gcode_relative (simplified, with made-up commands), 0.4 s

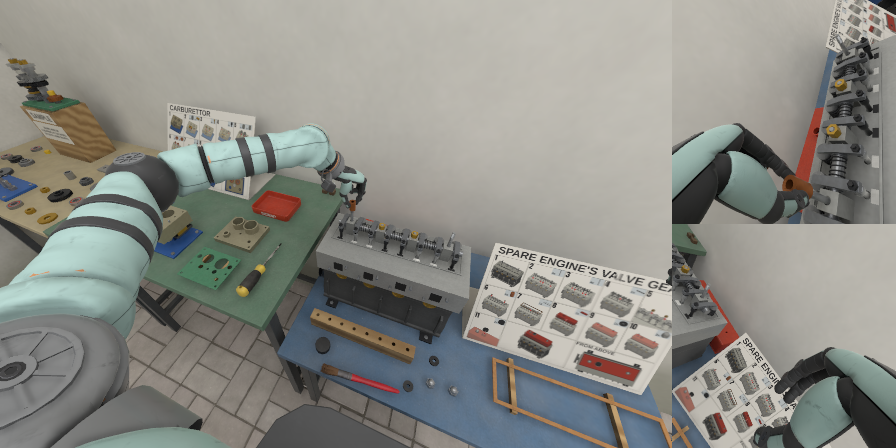R 428 -329 1168, 0 0 -100, 98 21 0, 36, tips 12 15 104, 18 64 106, 3 63 105. L 578 193 1056, 0 0 -100, -77 64 0, 5, tips 14 -26 104, 13 -50 105, 5 -38 53. Base. Head 22 42. Camera 93 31 1472, 66 29 -69, 38 -92 -2

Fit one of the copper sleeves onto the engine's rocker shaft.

T1 G91 G1 X0.0 Y0.0 Z0.0 A0.0 B0.0 C0.0 S35.6
T2 G91 G1 X0.0 Y-0.1 Z-30.3 A0.0 B0.0 C0.0 S0.0
